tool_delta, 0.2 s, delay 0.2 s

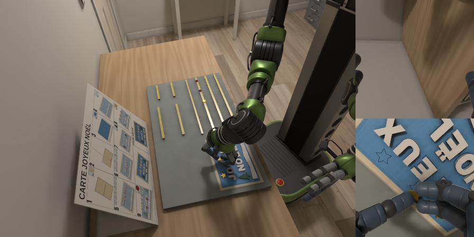R 75 746 438, -1 100 0, 89 1 -46, 1, tips 0 -10 130, 12 9 131, -12 9 131. L 285 633 265, -85 34 -40, 31 94 15, 126, tips 0 75 145, 12 -74 147, -12 -74 147. Base. Camera 776, -7 76 65, 100 9 0

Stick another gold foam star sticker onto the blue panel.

R499501508500500500499t500504497i500498499m500497498 L500500500t500500500 B500500500
